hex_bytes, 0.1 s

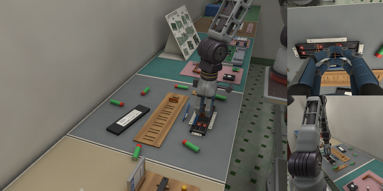R 230 533 819, 0 100 1, -42 0 -91, 0, tips 18 -7 146, 18 5 146, -18 6 146, -18 -6 146. Base. Camera 583, 0 49 87, 100 0 0

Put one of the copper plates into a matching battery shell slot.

800800800800800800FFF800800800800800800800800800800800800800800800
